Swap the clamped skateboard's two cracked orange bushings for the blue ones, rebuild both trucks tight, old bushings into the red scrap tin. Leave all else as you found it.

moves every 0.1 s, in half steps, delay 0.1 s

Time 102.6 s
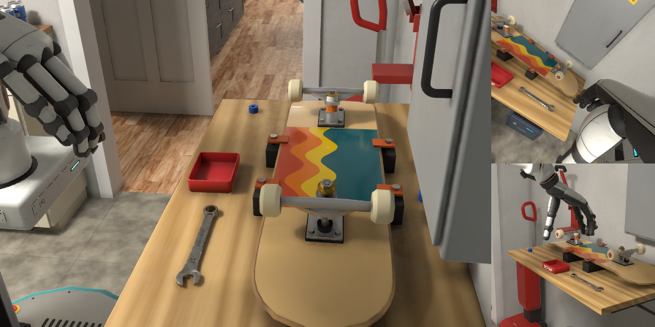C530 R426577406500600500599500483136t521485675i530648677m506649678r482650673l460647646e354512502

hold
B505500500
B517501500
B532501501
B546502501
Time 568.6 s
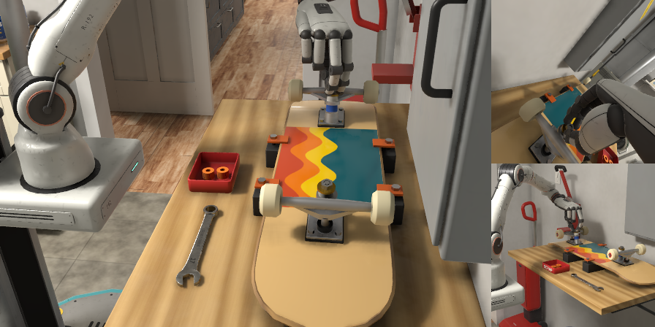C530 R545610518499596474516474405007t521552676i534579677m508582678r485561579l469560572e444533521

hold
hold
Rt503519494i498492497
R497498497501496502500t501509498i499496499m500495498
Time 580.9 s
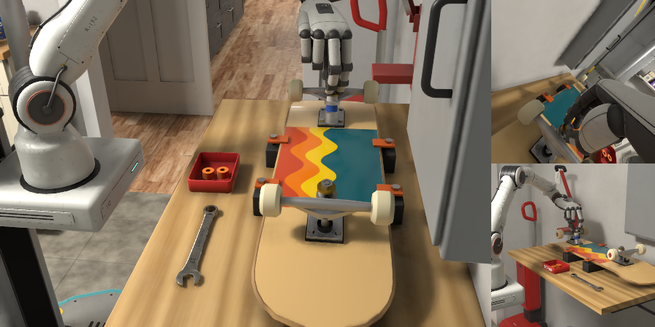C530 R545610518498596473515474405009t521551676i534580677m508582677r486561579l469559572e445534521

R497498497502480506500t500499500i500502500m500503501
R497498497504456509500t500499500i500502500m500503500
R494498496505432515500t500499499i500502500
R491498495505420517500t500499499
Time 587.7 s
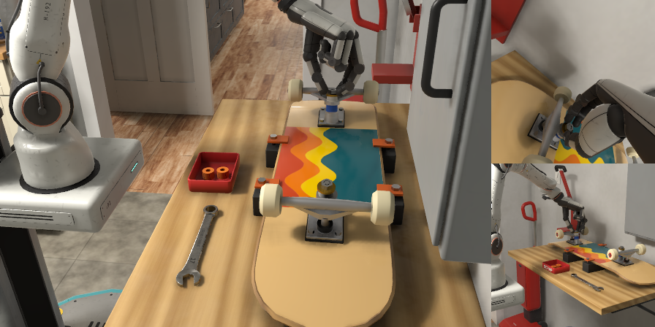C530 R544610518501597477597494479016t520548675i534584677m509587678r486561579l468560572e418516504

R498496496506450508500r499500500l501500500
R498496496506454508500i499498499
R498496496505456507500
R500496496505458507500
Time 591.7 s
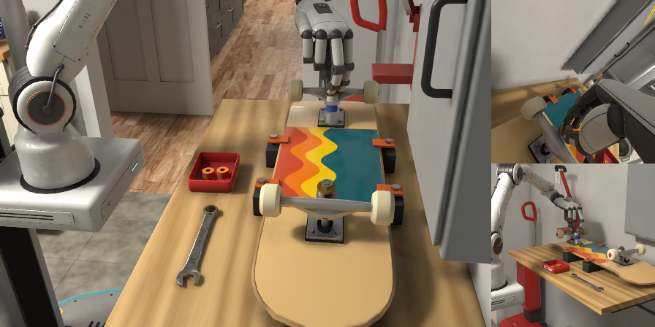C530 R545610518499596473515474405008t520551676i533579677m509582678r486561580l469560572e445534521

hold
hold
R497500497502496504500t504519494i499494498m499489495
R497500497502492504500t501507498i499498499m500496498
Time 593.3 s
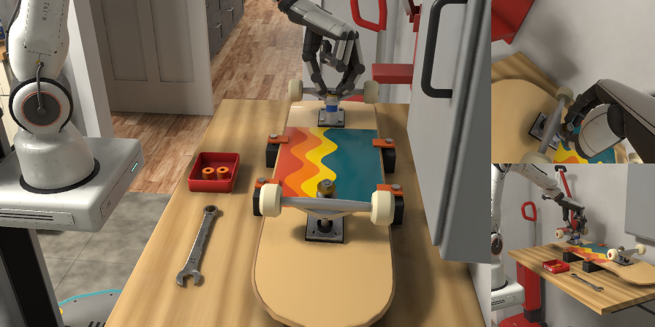C530 R544610518501597477598495483018t520547675i533584677m509587678r486561580l469560572e417516503

R498496494506454508500r501500500l499500500
R498496496506454508500
R498496496506456508500
R498496496505458507500r499500500l501500500
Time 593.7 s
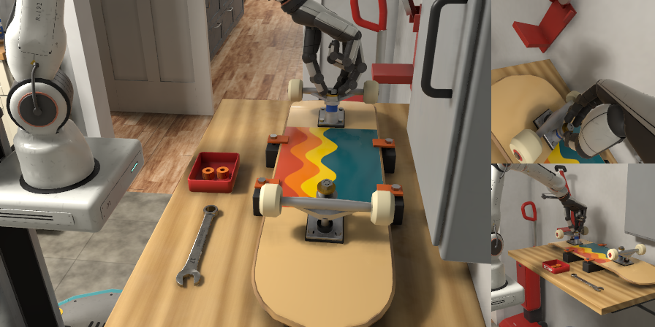C530 R544610518502598480597503522017t520547676i533584677m509587678r487561580l468560572e415515499

R499496498503458507500i500499500
R499496498504458509500
R500496496505456511500
R501496497507454510500
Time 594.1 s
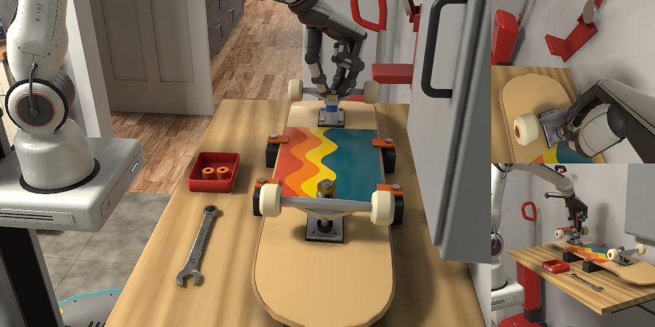C530 R544610517501598481585509551017t520547676i534584678m509587678r486561580l468560572e419516497

R500496500506456508500
R499496498504472505500
Ri500501500r500499502l501499502
Rt501499501i500502500r500498506l501498505
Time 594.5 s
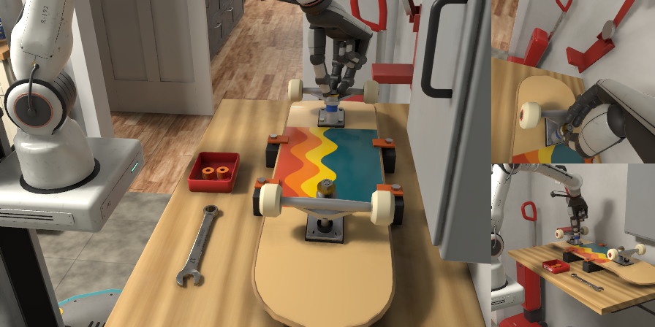C530 R544610517501599483572511568016t520547676i533584677m509587678r486561580l468559573e423517496

R498496501502500499500r500498506l500499504
Ri500502501r500498506l500500504
Rt500502500i500499501m500497500r500498509l501498508
R497498497500502500500t500505500i500496500m500495500l502497508
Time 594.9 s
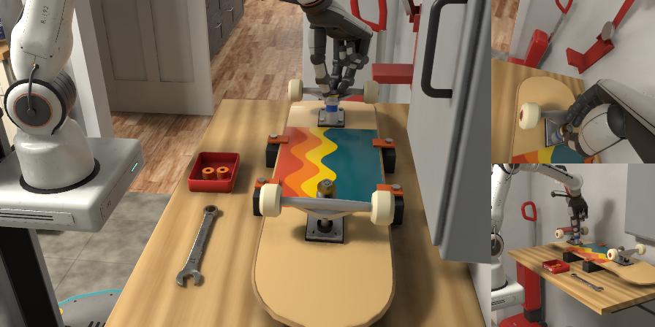C530 R544610517501599484572511568018t521547676i533586678m509587678r486557589l469557580e423517496

R497498497500504500500i500494500m500495500
R497498499499506498500t500504500m500495500
R497498499499510498500t501505498i500498499m500497498
R497500499498516496500t502516495i498494497m499493496r500501496l500501497
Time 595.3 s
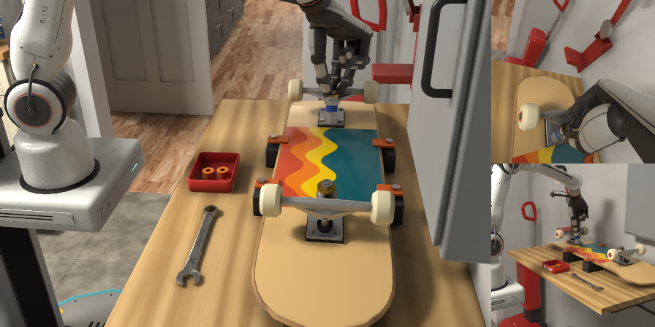C530 R544610517501599483575510566011t521550677i534581679m509582679r486557594l470555585e423517496

R497500499499524494500t503525491i498490496m499489494r500500496l501500496
R496500500499532492500i498489496m499488494r500500496l501501496
R497500499499538492500t503525491m500487494r500500496l501501496
R497500499497542493500t503524491r500500496
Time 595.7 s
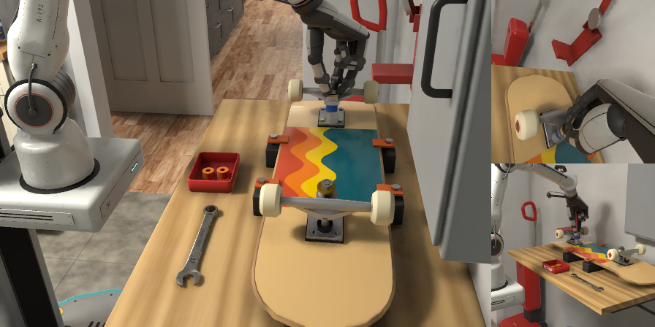C530 R544610517502598483589507546007t521552676i534580677m508583678r486557589l470556580e417515497

R497502499497542493500t504523491r500501496l500501497
R497502499496542491500t504522492i497491496m499487494r500501496l500501497
R497502499496542491500t504521492r499501496l500501497
R497502499497542493500r499501496l500501497
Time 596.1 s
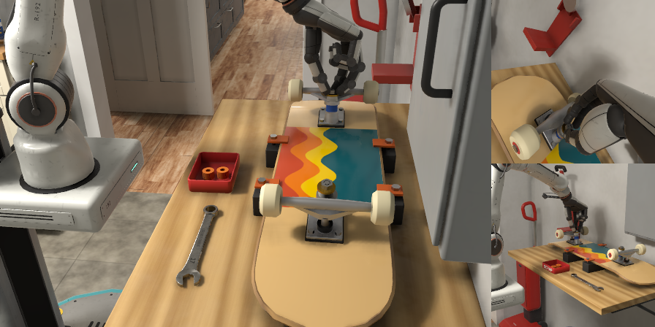C530 R544610518503598481599501516008t521553676i533580677m508583678r486558584l470558576e414515499

R497502499497546493500t504522492l500501497
R499502498498552490500t504523491i498489496r500502498
R499500498497556488500t504524491m500486493r500502498l500501498
R499500498495562489500
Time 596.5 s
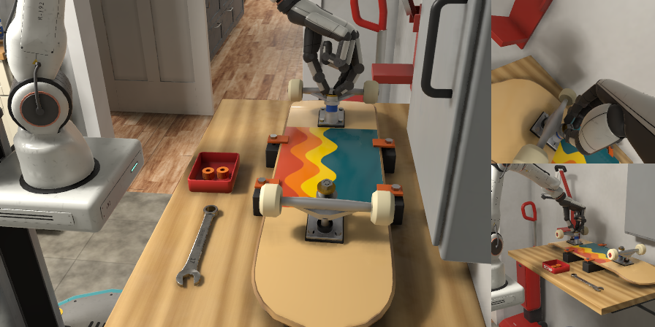C530 R544610518503598479598493479007t521553675i534580677m508583678r486560580l469559573e416515502

R499500498494572487500r499502499
R499500498495578485500t503524491
R501500497496578486500
R501500497496578486500
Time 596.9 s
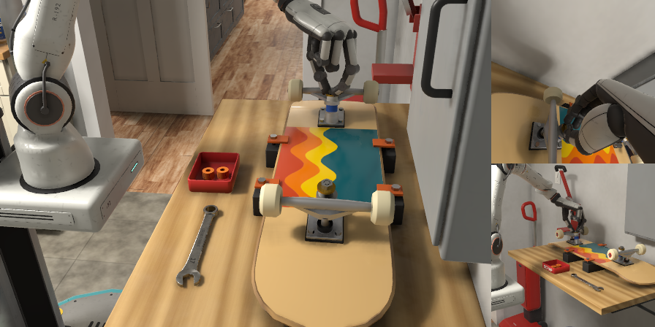C530 R544610518502597477576483437008t521553676i534580677m509583678r485561579l469560572e423518508

R501500497494576487500
R501500497494578487500
R500500496497576488500t504523491i498491496
R498500496499552492500
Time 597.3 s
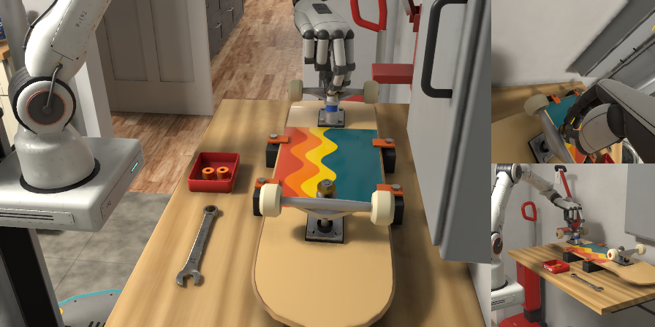C530 R545610518499596474521475405008t520552676i534580677m509583678r485561580l469560572e443532520

R497500497499522498500
Rt505525491i498492497
hold
Rt504522492m499487494
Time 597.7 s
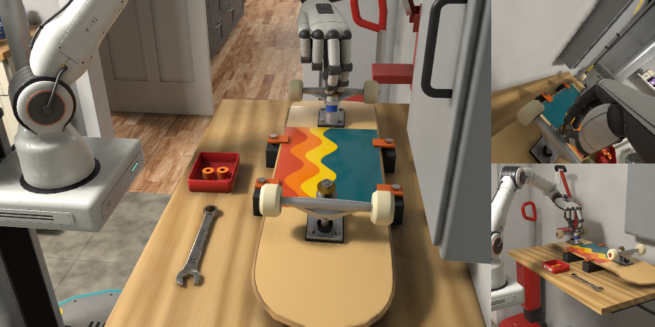C530 R545610518497596473511474404007t521552676i534580676m509583678r485561580l469560572e446535521

R496500495501498502500t501509497i499496499m500495498
R496498495501494502500t500499500i500501500m500501500
R496498495502488504500t500499500
R496498495502482504500t500499500i500502500m500503500
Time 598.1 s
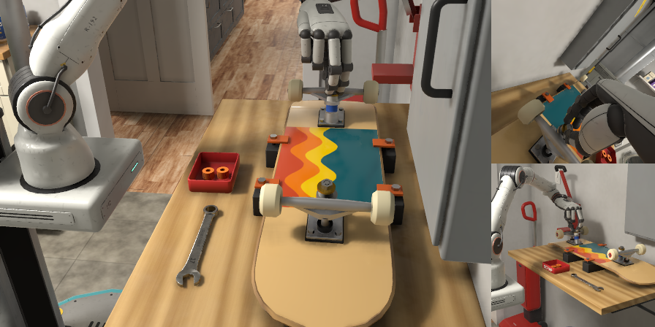C530 R545610518498596473516474405011t521550676i534581677m509583678r485561580l469560572e445534521

R496498495503462507500t500499500i500502500m500503500
R494498496504438514500i500502500m500503500
R494498496503424518500
R494498496505420517500t499501499
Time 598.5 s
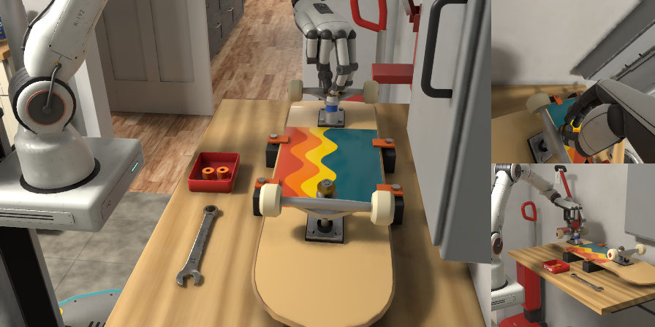C530 R545610518499596474548478415016t521547676i534583677m509586678r485561580l469560572e438528517

R494498496506420515500r501500500l499500500
R493496494505420515500i500499500
R494496496505422515500
R497496497506426515500
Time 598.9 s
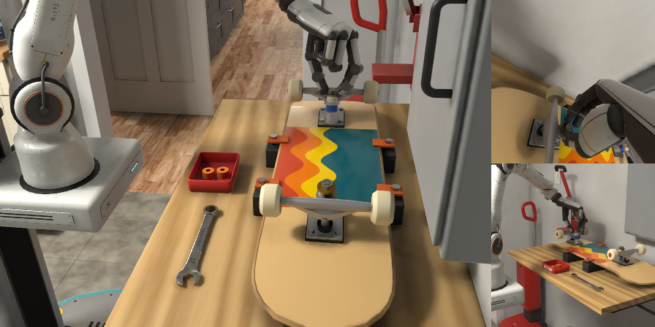C530 R544610518500597476589489457015t521548675i534583677m509587678r486561580l467560572e422518507

R496496495507434512500r499500500l501500500
R498496494506446508500
R498496494504450509500
R498496496504454509500
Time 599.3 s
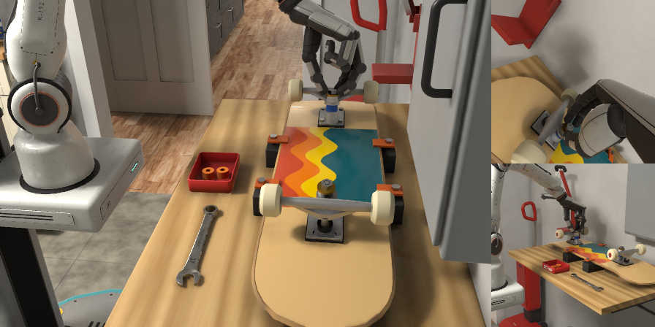C530 R544610518502598478600499501015t520548675i534583677m509587678r486561580l468560572e415515501

R498496496505458507500
R498496496505458507500
R498496496504458509500
R500496496504456509500i500499499
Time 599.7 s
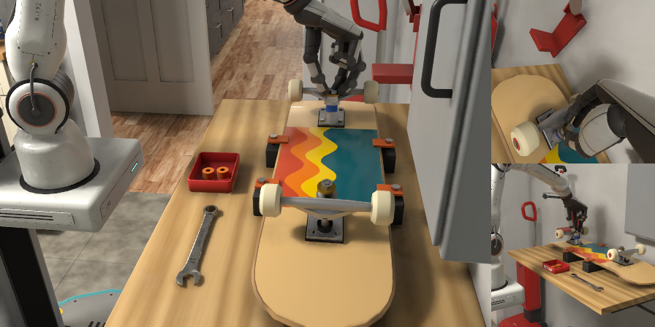C530 R544610518502598480594505533015t520548675i534583677m509587678r486561580l468560572e415515498

R498498496504454509500
R498496496504454509500
R499496498506456508500
R501496497505472507500
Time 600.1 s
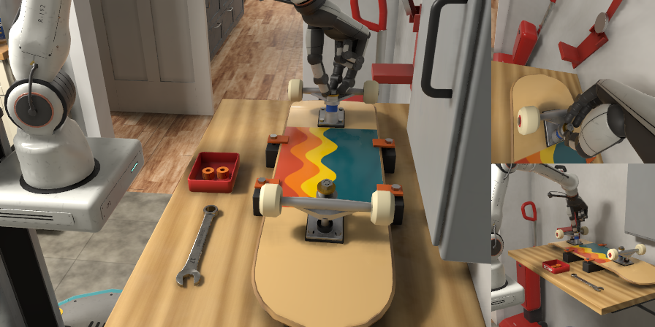C530 R544610517501598482578510562015t520548675i534582676m509587678r486561580l468560572e420516497

R499496498503488503500r500500501l500500501
Rt500499501i500501501r501499502l501498503
R497498499r501499502
Rt501499501i500503502m500498500r501496513l502496512
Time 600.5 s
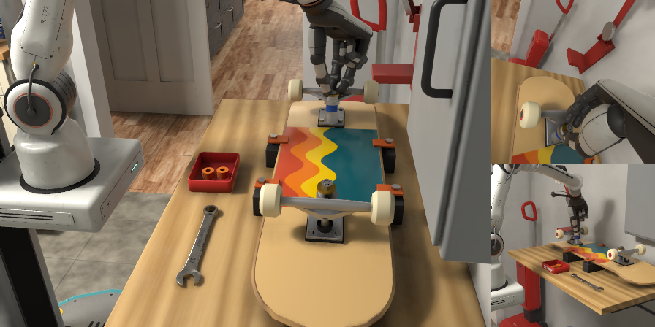C530 R544610517501599484572511569016t520548676i534583677m509587678r486561581l468558574e423517496

R497498499500502500500t501504501i499498501m500495500r499497512
R497498499500504500500m500495500
R497498499499506498500t500505500i500496500m500495500
R497498499499508498500t501510497i499496499m500496498r500500499l501501499
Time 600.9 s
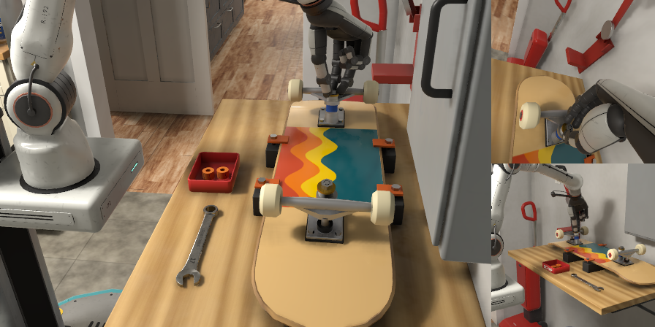C530 R544610517501599483574511567012t521550677i534582678m509583679r486557593l470555585e423517496

R497498499500516496500t502520492i498491496m499491495r500500496l501501496
R497500499499524494500t503522492i498491496m499490494
R497500499497532493500t502520493i498491497m500489495r500500496l501501496
R497500499497540493500t503523492i498489497m500488495r500500496l501501496
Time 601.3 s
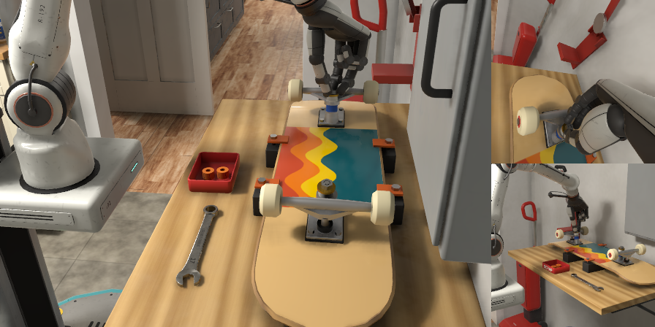C530 R544610517501599483582509556008t521552676i534581677m508583678r486557590l470556581e420516496

R497500499499542492500t503524491i498489496m500487494r500501496
R496502500498542490500t503523492i498490496m499487494r500501496l500501497
R497502499496542491500t504521493i498491497r500501496l500501497
R497500499497542493500t504520493i498492497m499488494r500501496l500501497
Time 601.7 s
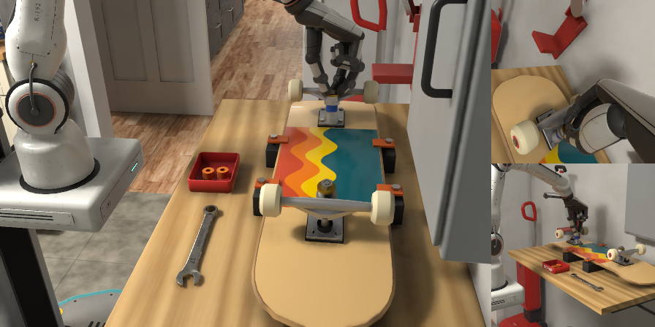C530 R544610518502598482596503528007t519553676i534580677m509583678r486558585l470557577e415515498

R497500499497542493500r500501496l500501497
R497502499497546493500t504519494m500489495l500501497
R499502498498550490500t504518494r499502498l500501498
R499500498497554488500
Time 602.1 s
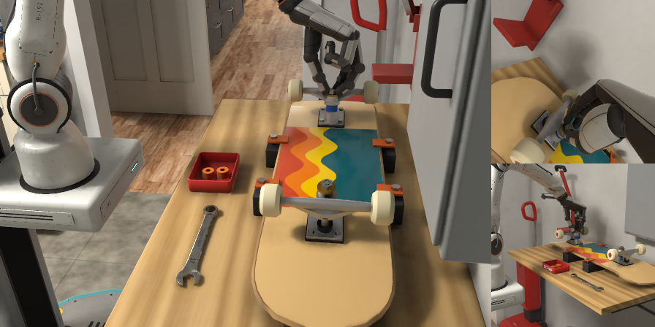C530 R544610518502598480599496491008t520552676i534580677m509583678r486559580l469559573e415515501

R497500499495560489500i498493497r499502499
R499500498494570487500t504518494
R499500498496576486500
R499500498495578485500i498492498
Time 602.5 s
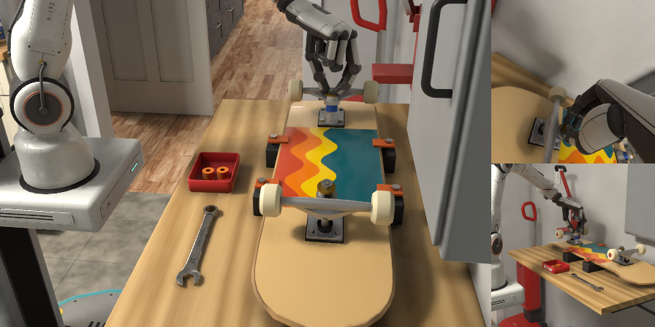C530 R544610518502597477582485445008t521552676i534580677m509582678r485561579l469559572e423518508

R499500498496578486500t503519494
R501500497496578486500
R501502497496578486500
R499502498496576486500t503518495i498494498m499491496
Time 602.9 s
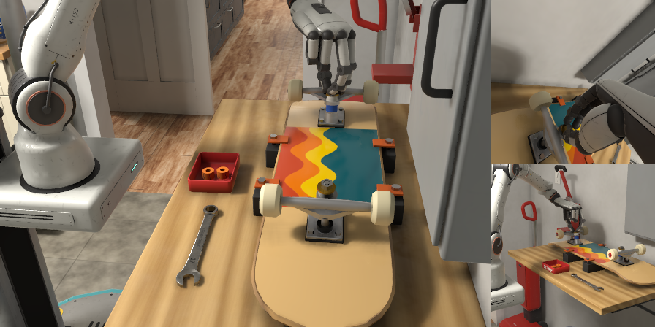C530 R544610518500597475543477413008t521551676i534579678m509582678r485561579l469559572e434525515

R499502498499556492500t503516495i498495498m499492496
R497502499499524498500t504515495i499496498
R497502497t504514496m500493497
hold
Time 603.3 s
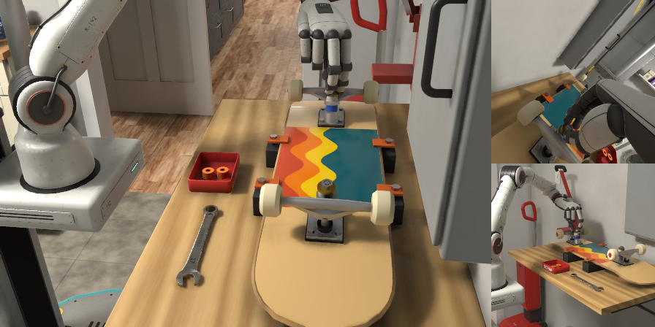C530 R545610518498596473512474404008t521551676i534580677m508582678r485561579l469559572e446535521

Rt503513496
R497500497502498504500t501506498i499498499m500497498
R497500497502494504500t500499500i500501500m499500500
R496500495502488504500i500501500m500501500
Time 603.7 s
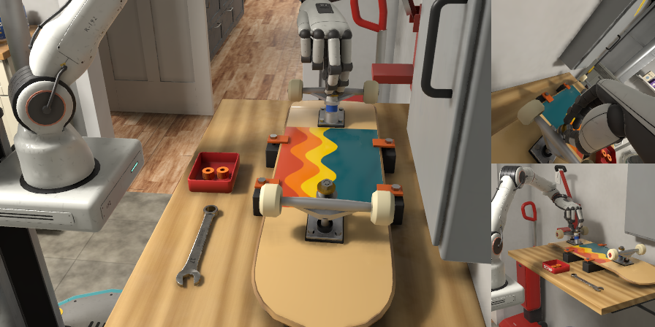C530 R545610518497596473514474405009t521550676i534580677m508582678r485561579l469559572e446535521

R497498497502484504500t500499500i500502500m500502500
R495500498503466507500t500499500i500503500m500504500
R494500496504440514500t500497499i500504500m500504500
R493498494505424515500
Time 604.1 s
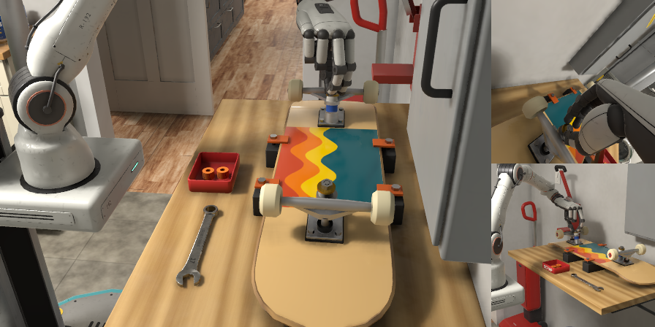C530 R545610518498596474534476409014t521548677i534583677m508585678r485561579l469559572e442531519

R494498496505420515500
R495498498505420515500t500499500
R495496498505420515500r501500500l499500500
R494496496506422515500t500500501r501499501l500499501
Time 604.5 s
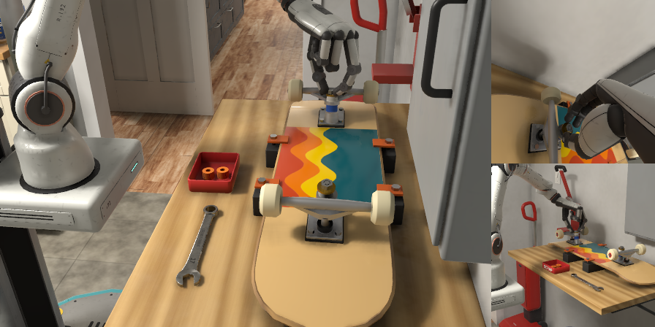C530 R545610518501597475586487450020t521545676i534585677m508587678r486561579l468559572e423518507

R494496496506426515500r501499502l500499502
R497496497506434513500t500501500i500501500r500498506l501498504
R498496496507444510500r499499505l501499503
R498496496506452508500r499500504
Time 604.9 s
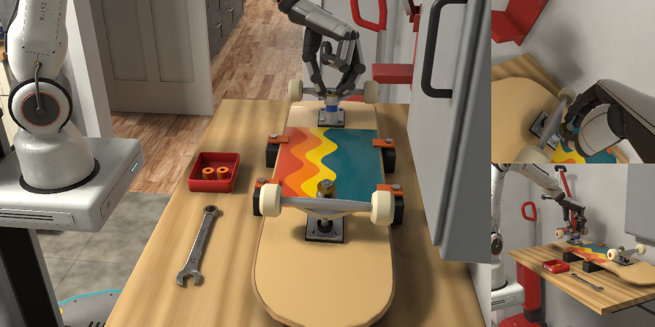C530 R544610518501597477600497492019t521545677i534586677m508587678r486559584l468557575e416515502

R498496496506454508500r499500504l501500502
R498494496506456508500r500500504
R498496496506458508500l500500502
R499496498504458509500m501501500r500500503l500500502
